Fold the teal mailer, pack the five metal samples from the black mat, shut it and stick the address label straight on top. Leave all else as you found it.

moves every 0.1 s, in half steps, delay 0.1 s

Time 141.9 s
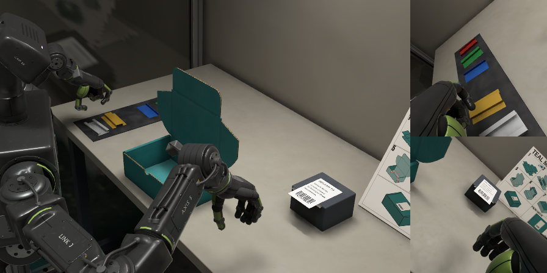C530 R516700507500600500577500564036t515521624i521573625m504573625r487573622l473575609e465673425 L416722671500600500422500438031t516485607i516421608m506456574r490460566l478461560e337716640

L502498500
hold
L502498502
L504498502
hold
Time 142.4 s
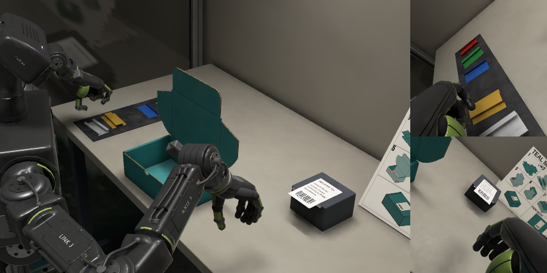C530 R516700507500600500577500564036t515521624i521573625m504573625r487573622l473575609e465673425 L416721671500600500422500438031t516485607i516421608m506456574r490460566l478461560e337716640

L502500500
hold
hold
L500530498
L500562496
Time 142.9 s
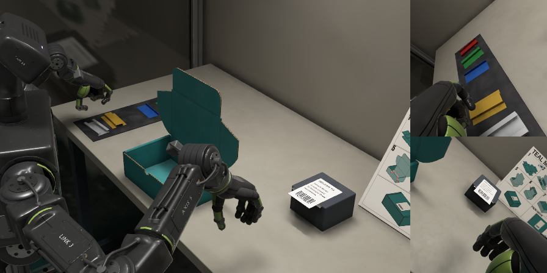C530 R516700507500600500577500564036t515521624i521573625m504573625r487573622l473575609e465673425 L416722671500600501422501438031t516485607i516421608m506456574r490460566l478461560e337715640

L500568496e469496462
L500558498500502500500e468480474
L500548498e473476482
L502540498e479478488
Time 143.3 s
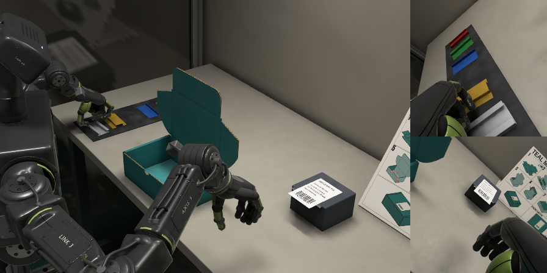C530 R516700507500600500577500564036t515521624i521573625m504573625r487573622l473575609e465673425 L416736671500600500421500438031t516485607i516421608m506456574r490460566l478461560e331715633

L502522500e488486493
hold
hold
hold
Lt500500501e496492502
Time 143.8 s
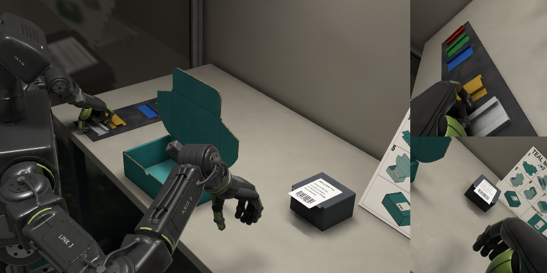C530 R516700507500600500577500564036t515521624i521573625m504573625r487573622l473575609e465673425 L416740670500600500421500438031t516485607i516421608m506456574r490460566l478461560e328712632

Lt501496500i501505500
Lt501495499e496490502
hold
Lt500495500i500505500
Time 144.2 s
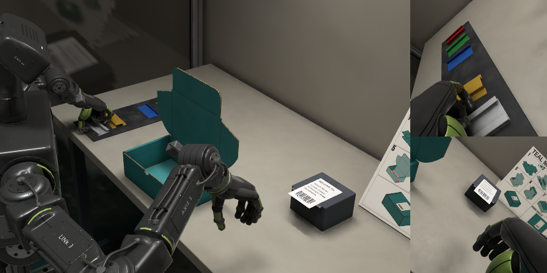C530 R516700507500600500577500564036t515521624i521573625m504573625r487573622l473575609e465673425 L416740671500600500421500438026t516481607i517425608m506456574r490460566l478461560e327709632

L500500500t500501500i500505500
Li500505500
Lt500499499i500502499
Lt500494498i500504498m500500497r500499498l501499498
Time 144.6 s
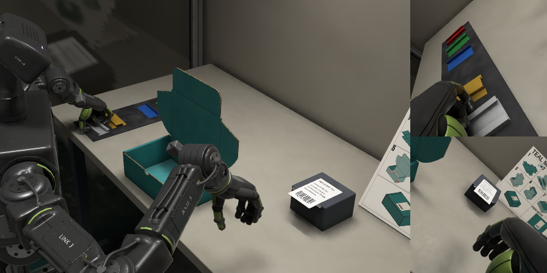C530 R516700507500600500577500564036t515521624i521573625m504573625r487573622l473575609e465673425 L416740671501600500421501438024t516481607i517428608m506456574r490460566l478461560e327709632

Lt500490498i501507497r500500497
Lt501491498m500500497r500500497l501500497
L502496500t501490498i501509497m500500497r500500497l501500498
L502490500m500500497r500500497l501500498
